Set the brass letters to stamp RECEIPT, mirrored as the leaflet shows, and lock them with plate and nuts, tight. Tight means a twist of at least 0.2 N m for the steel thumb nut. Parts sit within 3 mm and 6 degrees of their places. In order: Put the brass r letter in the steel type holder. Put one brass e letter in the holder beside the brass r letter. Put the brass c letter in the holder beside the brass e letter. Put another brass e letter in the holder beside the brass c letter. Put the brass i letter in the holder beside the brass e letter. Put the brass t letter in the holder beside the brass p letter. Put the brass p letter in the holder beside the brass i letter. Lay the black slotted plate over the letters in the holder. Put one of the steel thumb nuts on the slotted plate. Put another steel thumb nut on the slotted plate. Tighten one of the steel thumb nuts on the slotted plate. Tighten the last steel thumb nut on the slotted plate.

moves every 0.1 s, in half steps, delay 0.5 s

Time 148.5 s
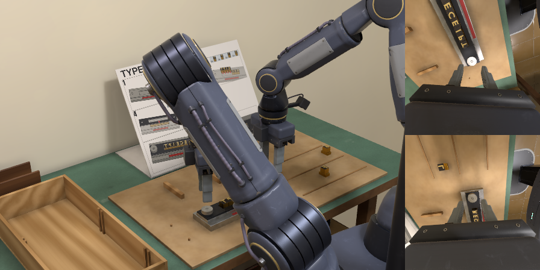C526 R543677571500600500568500426040e601573543 L502677540500600500533500406041e495581472

R519452512500404500500 L484452485500404500500
R514464508500428500500 L489464489499428502500
R509478504501456498500 L494478493499456502500
R504490501500480500500 L497490497500480500500
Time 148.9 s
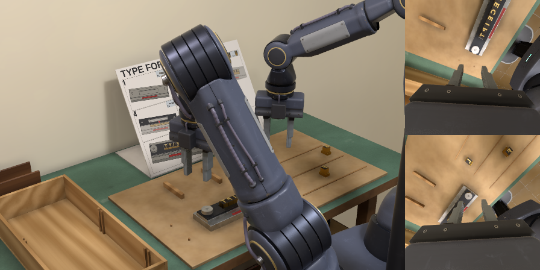C526 R548664574500600500600500503040e613573546 L497664537500600500593500463041e502576464

L501498498
hold
hold
hold
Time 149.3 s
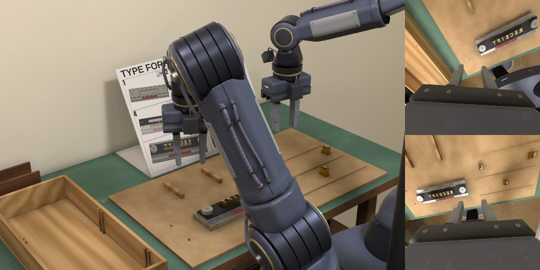C526 R551656577500600500582500557040e618572546 L494656535499600500598500519041e505575460

hold
hold
hold
hold
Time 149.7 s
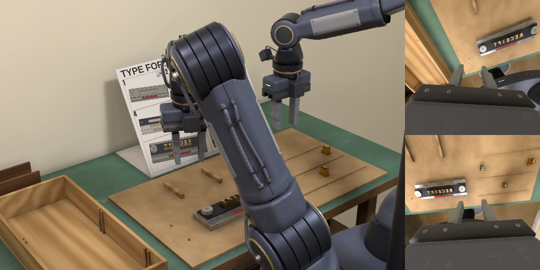C526 R551656577500600500582500557040e618572546 L494656535500600500598500520041e505575460

hold
hold
hold
hold
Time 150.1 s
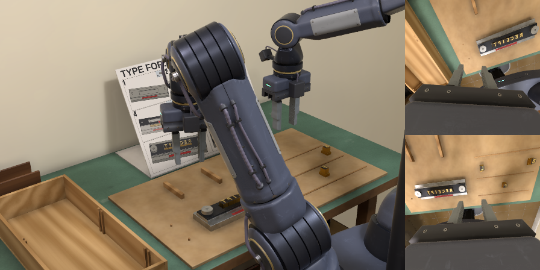C526 R551656577500600500582500557040e618572546 L494656535500600500598500519041e505575460

hold
hold
hold
hold
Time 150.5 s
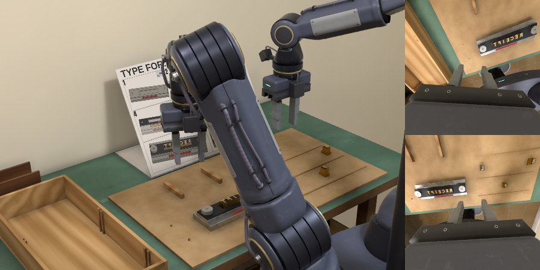C526 R551656577500600500582500557040e618572546 L494656535500600500598500519041e505575460

done
